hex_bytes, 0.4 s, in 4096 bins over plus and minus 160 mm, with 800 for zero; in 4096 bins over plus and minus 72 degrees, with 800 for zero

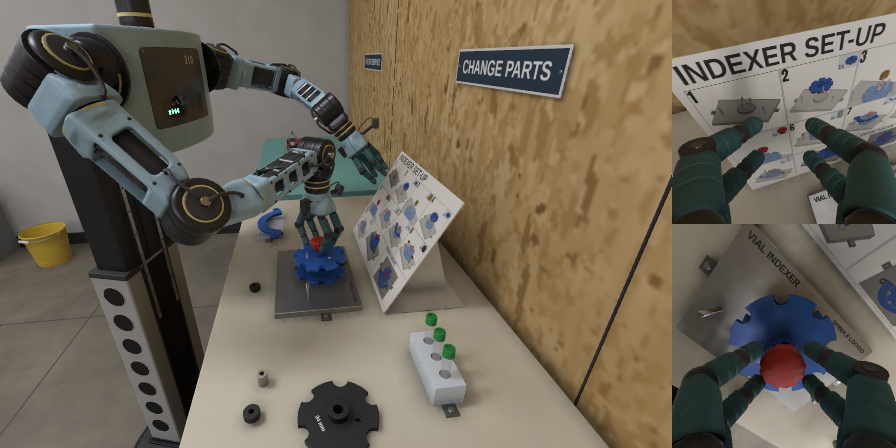R -47 411 752, 0 100 0, 77 0 -64, 36, tips 19 -26 131, 19 26 130, -19 26 131, -19 -26 131. L 116 297 943, 64 76 -11, -17 0 -99, 39, tips 19 27 131, 19 -28 131, -19 -27 131, -19 28 131. Base. Camera 1378, -1 44 90, 100 1 0

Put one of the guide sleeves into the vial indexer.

72D93C6577EC82982CC037F38358008007D18018007D280180083A801800800800800800800A86800800800800800800800800800800800800800800800
